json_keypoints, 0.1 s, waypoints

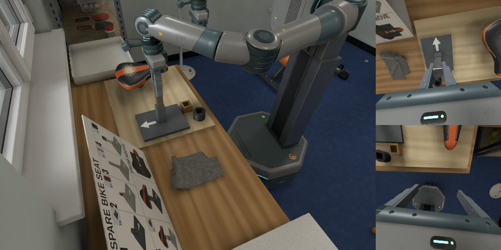R 514 -92 205, 0 0 -100, 0 -100 0, 128. L 762 196 191, -1 0 -100, 12 -99 0, 26. Base. Camera 846 925 747, -19 -67 -72, -96 27 0
{"right": {"points": [514.2, -92.3, 324.9, 513.9, -18.5, 204.8, 513.9, -166.5, 205.0]}, "left": {"points": [763.3, 195.4, 310.6, 765.0, 172.9, 190.5, 759.4, 218.2, 190.6]}, "base": [0.0, 0.0, 0.000]}

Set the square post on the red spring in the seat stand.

{"right": {"points": [514.2, -92.8, 325.0, 514.1, -18.9, 204.9, 514.1, -166.9, 205.0]}, "left": {"points": [761.6, 195.2, 297.1, 763.1, 186.1, 177.1, 760.7, 206.0, 177.2]}}
